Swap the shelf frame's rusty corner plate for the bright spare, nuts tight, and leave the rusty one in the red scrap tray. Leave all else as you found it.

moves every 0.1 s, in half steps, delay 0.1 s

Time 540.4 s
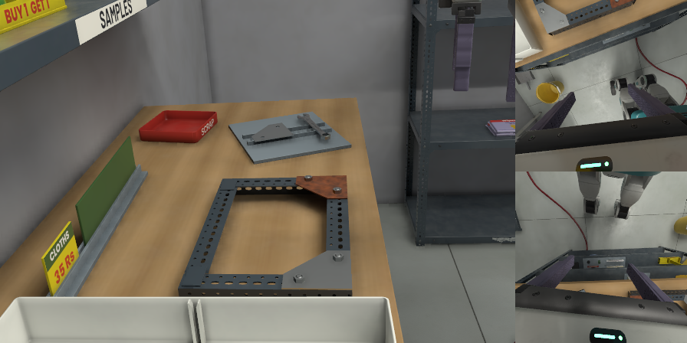C525 R589580513500600500473500404128e614531581 L582569430500600500527500596128e625506368

hold
B503500504
B512500516
B523501531
B534501545
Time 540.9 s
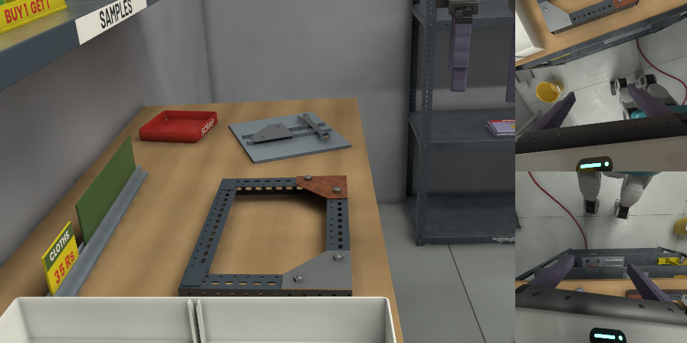C525 R585580511500600500476500403128e610531580 L581569428500600500524500597128e625506368

R496502498 L498502498 B543502557
B549503565
B553503570
B553503571
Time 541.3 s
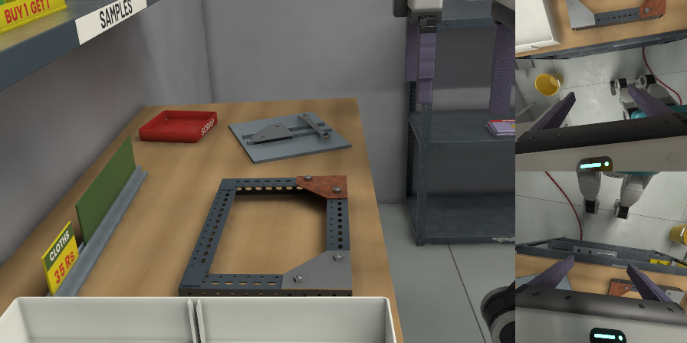C525 R562580497500600500493500400128e578531571 L574569415500600500507500600128e628506364

B551503568
B546503561
B538503552
B529502540
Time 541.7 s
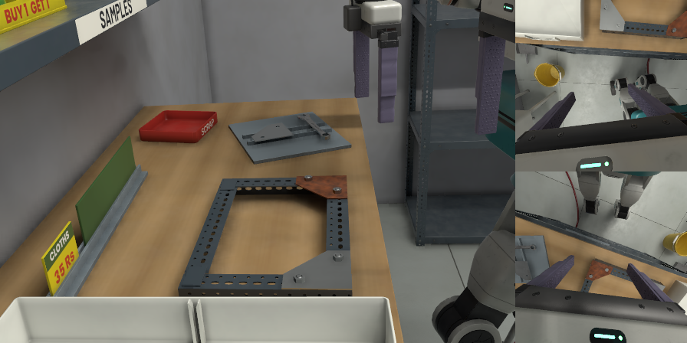C525 R541580478500600500513500401128e540531553 L568570399500600500487500599128e632506360

B518501525
R502498502 B507500510
L500498502
hold
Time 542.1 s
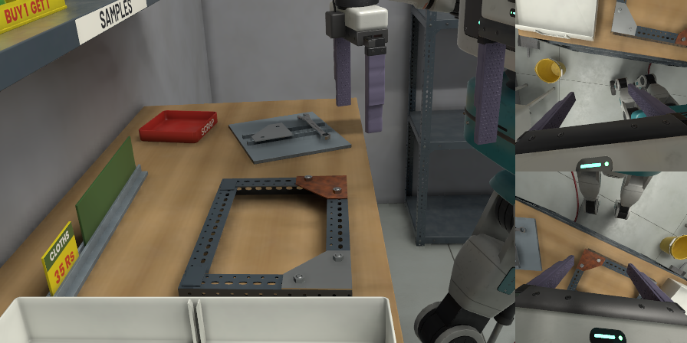C525 R535580471500600500520500402128e527531543 L567569394500600500480500598128e634506359

hold
hold
hold
hold
R499502514500524500474e506476521 L503498474500488502460
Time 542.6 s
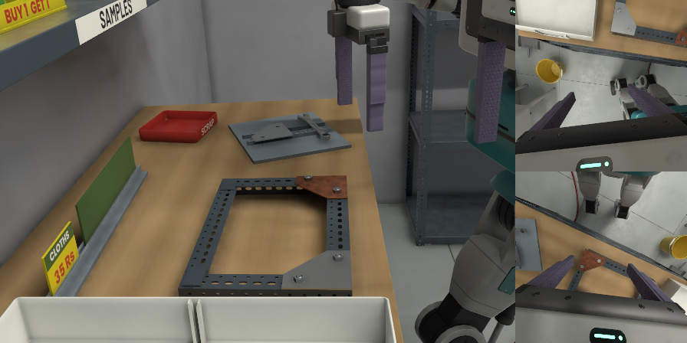C525 R535580471500600500519500402128e527531543 L567569394500600500481500598128e634506359

R497504530500552500500e508470539 L508498447499474506460
R497506548500576500500e508482553 L512506423503462508460
R496510556500592500500 L511518413509456509500
R495508550500584498500 L502528440512466505460e518614468
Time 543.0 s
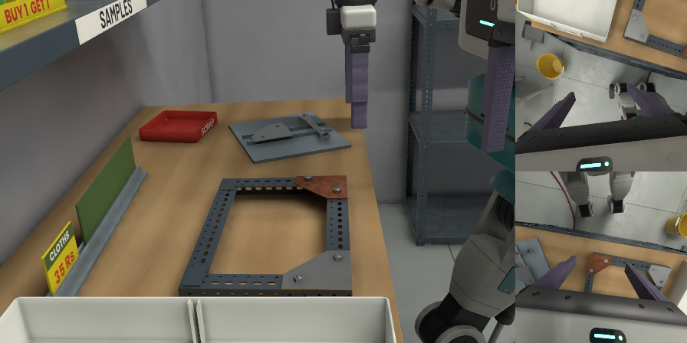C525 R535581477499600500485500401107e528527551 L569570384496600501464497593120e639516354

R496506540500566498500 L495534475514480503460e502580484
R496506536500558500500 L491534493514486501460e505542494
R496506540502564500500 L481540506516492502460e498530496
R495508550502582500500 L462554534520500500460
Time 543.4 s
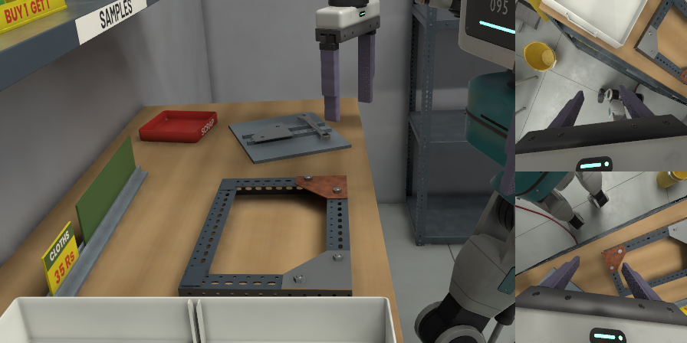C525 R534582487500600500435499424102e530526561 L568576376491599511447485584074e642536349

R494510560500598500500 L443560566522510498474e409614488
R493510564500604498500 L436550588518518498500e379620501
R493508564500606498500 L437534598510526499500e378578513
R495510564500606500500 L443522602504530498500e383532520
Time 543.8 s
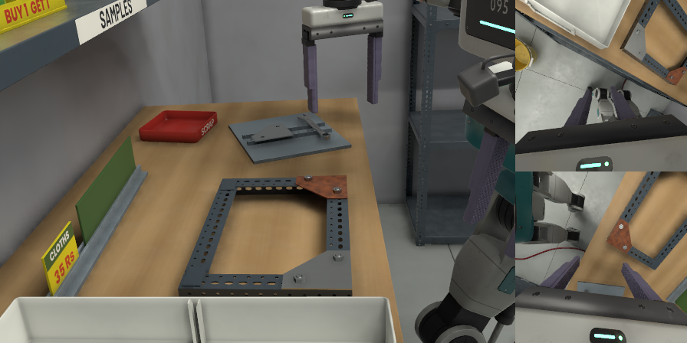C525 R532584499500600500401500483102e534526573 L557588388493596527452473584036e626556348

R495510564500604500500 L449512605498532500500e391502523
R493510562500604500500 L456508608494534501500e390484530
R493510562500606500500 L464504609490536503500e391476539
R493508564502606500500 L470500609485536504500e390460551
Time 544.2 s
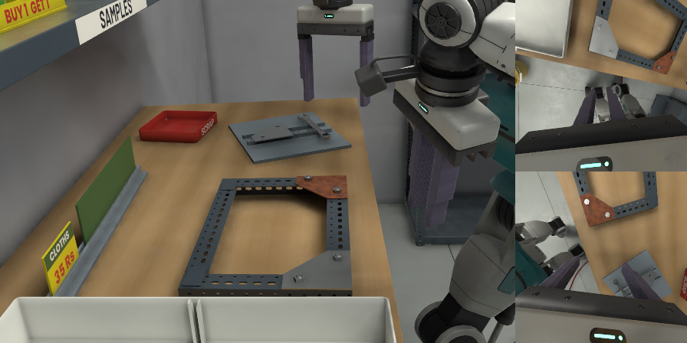C525 R531586512500600500419500559102e542526587 L545591411500596527474474593026e600558353

R493508564502604498500 L477496606481536506500e398452555
R493510564500604500500 L483496599479536508500e404440566
R495510564500606500500 L484500595479532508500e416436573
R495510562500606500500 L479506598481524508500e418444590
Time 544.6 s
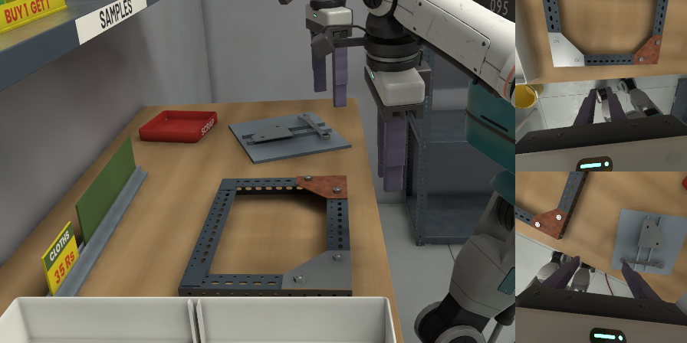C525 R529589526500600500486500599102e551528598 L540591434503599512501488599026e576548366

R493512562502604500500 L473516602485516504500e427456595
R493518564502604500500 L463524599492506501500e440476592
R496526554500588498500 L458532590498498502500
R497534530500552500500 L457540584500494502500
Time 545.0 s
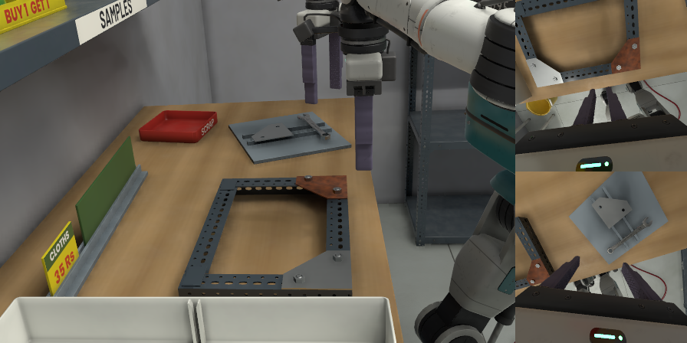C525 R528592540500600500561500579102e561533607 L533594456501600500514500599026e560538386

R499534510502520500500 L465546567502494500500
R500518502 L480544536
L495536510
R500500498 L500518500
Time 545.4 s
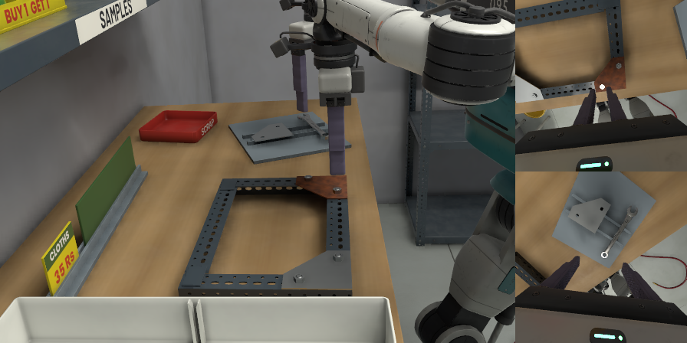C525 R527598544500600500579500562102e564536610 L526603469501600499511501599026e553542400

hold
hold
hold
hold
hold
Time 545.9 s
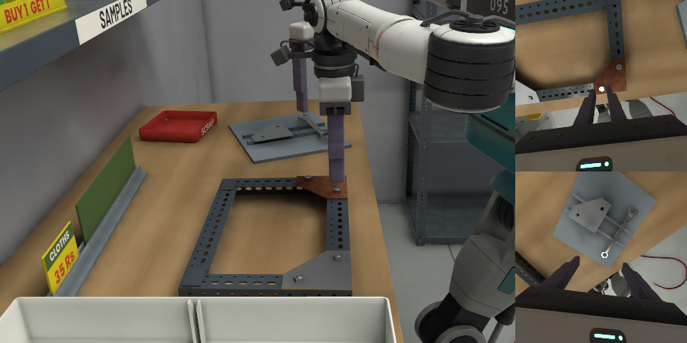C525 R527598544500600500578500562102e564536610 L526605469500600500511500599026e553543400

hold
L500520502
L502540502500502500500
L502538502
L500522502
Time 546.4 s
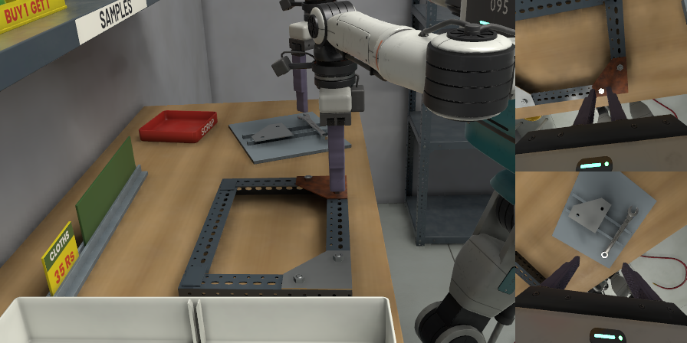C525 R527598544500600500578500562102e564536609 L526611470501600500512500599026e553545400

L500510500
hold
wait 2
L500500500500500500474
hold
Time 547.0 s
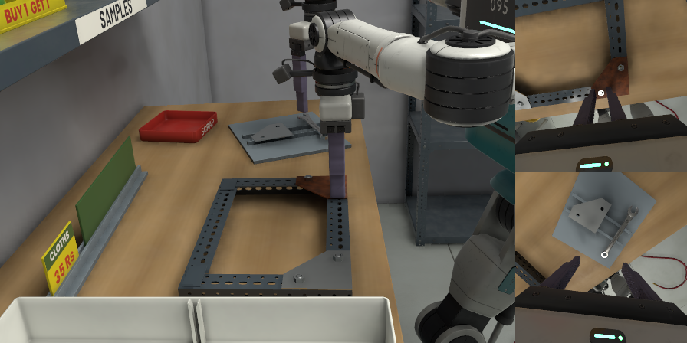C525 R527598544500600500578500562102e564536609 L526613470500600500512500599026e553547400

hold
hold
hold
hold
L500500500500476500500
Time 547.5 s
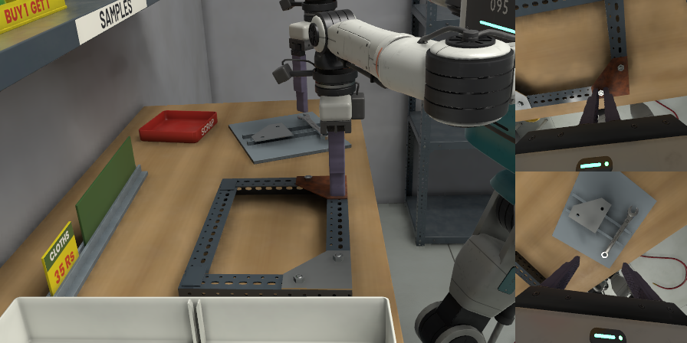C525 R527598544500600500578500562102e564536609 L526613470500600500512500599012e553547400

L500500500500436502500
L500500500500430502500
L500500500500464500500
hold
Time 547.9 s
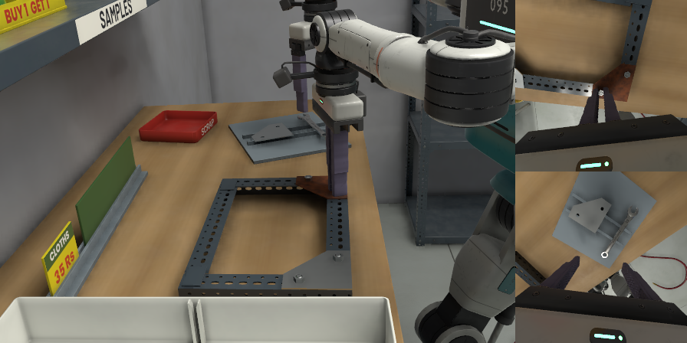C525 R527598544500600500578500562102e564536609 L526613470500600500477500597012e553547400

hold
L500500500500456500500
L500500500500412500500
L500500500500398500500
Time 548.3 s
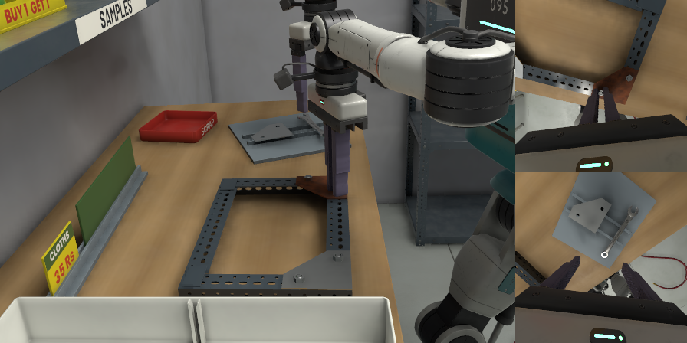C525 R527598544500600500578500562102e564536609 L526613470500600500461500592012e553547400

L500500500500398500500
L500500500500398500500
L500500498500398500500
L500500498500398500500
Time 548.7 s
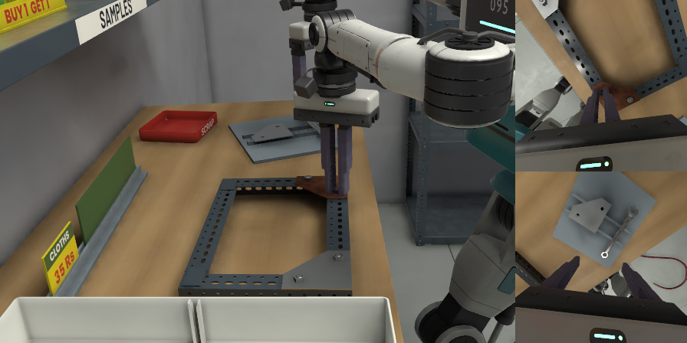C525 R527598544500600500578500562102e564536609 L526613470500600500408500539012e553547400

L500500498500396500500
L500500498500396500500
L500500498500398500500
L500500498500398500500
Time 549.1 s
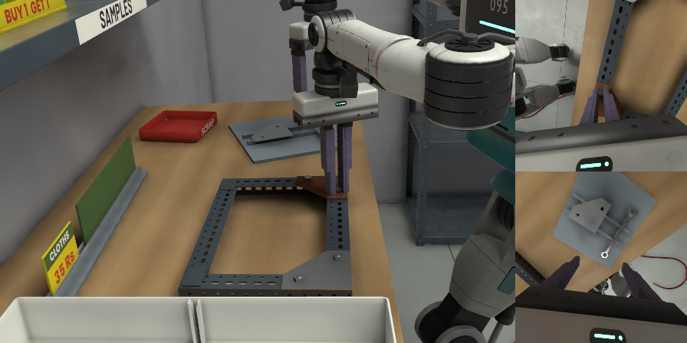C525 R527598544500600500578500562102e564536609 L526613470500600500407500464012e553548400

L500500498500396500500
L502500498500396500500
L502500500498398500500
L502500500498398500500
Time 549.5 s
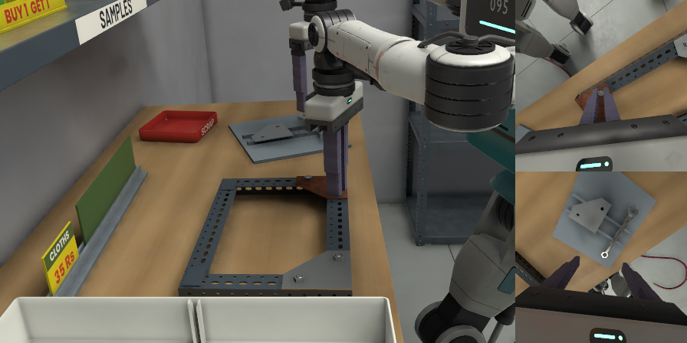C525 R527598544500600500578500562102e564536609 L526613470500600501459501409012e553548400

L502500500500398500500
L502500500500398500500
L502500500500396500500
L502500500500396500500
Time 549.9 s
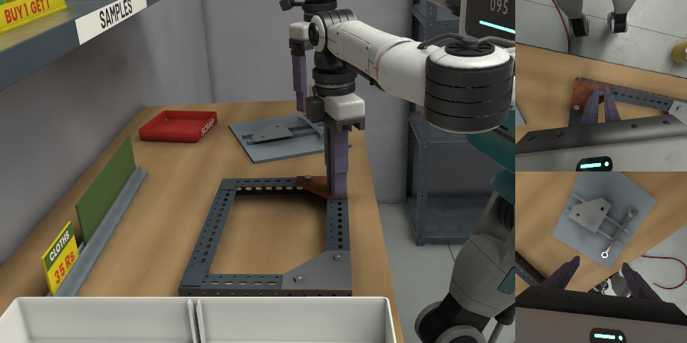C525 R527598544500600500578500562102e564536609 L526612470500600500534500406012e553549400

L502500500500398500500
L502500500500398500500
L502500500500404500500e500492498
L502500500500440500500
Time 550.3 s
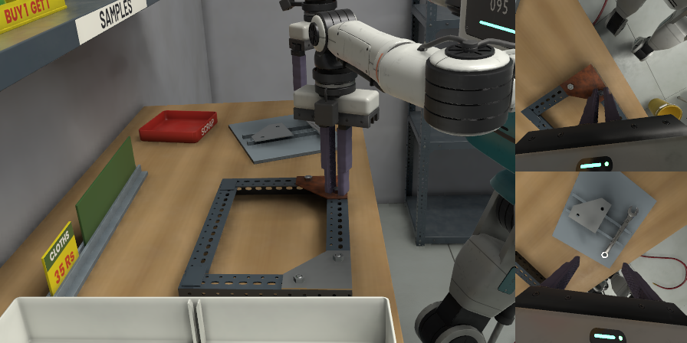C525 R527598544500600500578500562102e564536609 L526612470500600500590500457012e553549400

hold
hold
L500500502500500500500
hold
L500500502500500500510
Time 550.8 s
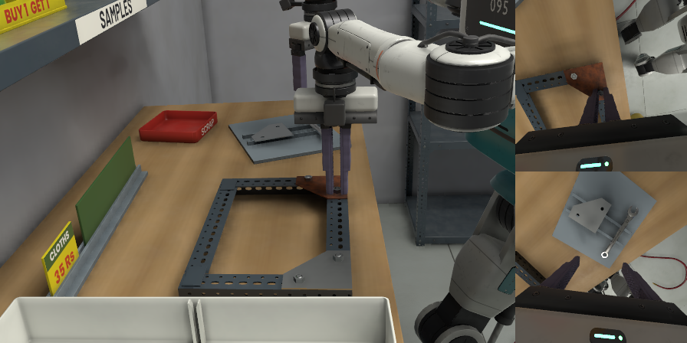C525 R527598544500600500578500562102e564536609 L526612470500600500599500483012e553548400

L500500500500500500507
hold
hold
L500500500500508500500
L500500500500550500500
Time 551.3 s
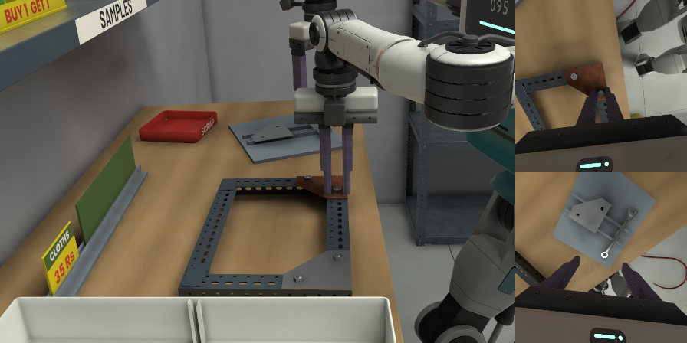C525 R527598544500600500578500562102e564536609 L526612470500600500598500481019e553548400

L500500500500592500500
L500500500500612500500
L500500500500616500500
L500500500500616500500
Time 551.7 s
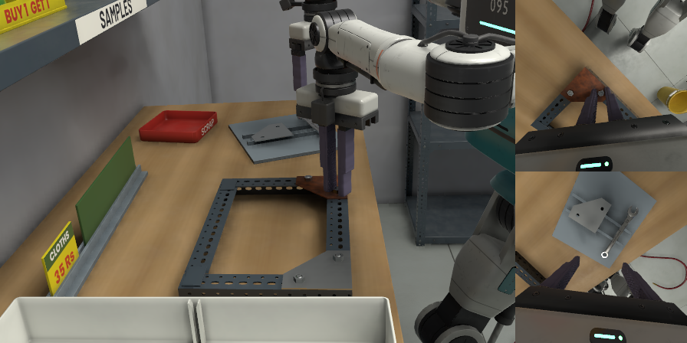C525 R527598544500600500578500562102e564536609 L526613470500600500566500424019e553548400

L500500500500616500500
L500500500500616500500
L500500500500614500500
L500500500500614500500
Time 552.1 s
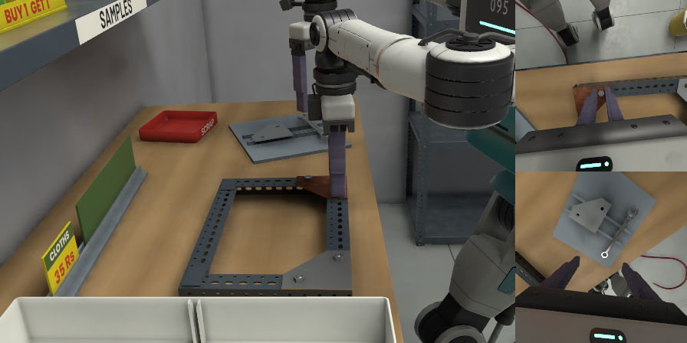C525 R527598544500600500578500562102e564536609 L526612470500600500484500401019e553548400

L500500500500616498500
L500500500500616498500
L500500500500616500500
L500500500500616500500
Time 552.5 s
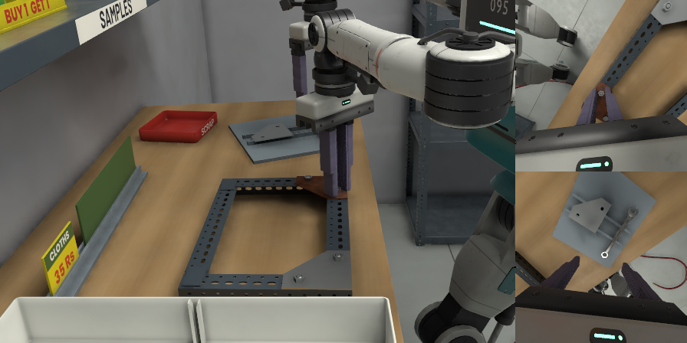C525 R527598544500600500578500562102e564536609 L526612470501600500414500448019e553547400

L500500500500616500500
L500500500500616500500
L500500500500616500500
L500500500500616500500
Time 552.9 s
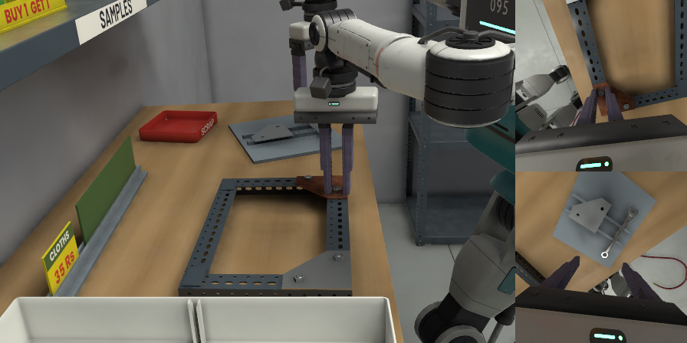C525 R527598544500600500578500562102e564536609 L526612470500600500405500533019e553547400

L500500500500616500500
L500500500500614500500
L500500500500614500500
L500500500500616500500
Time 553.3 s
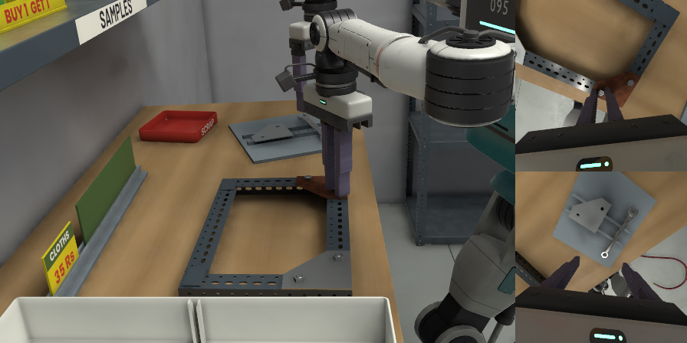C525 R527598544500600500578500562102e564536609 L526612470500600500464500593019e553547400

L500500498500616500500
L500500498498616500500
L500500500498608500500
L500500502500568500500
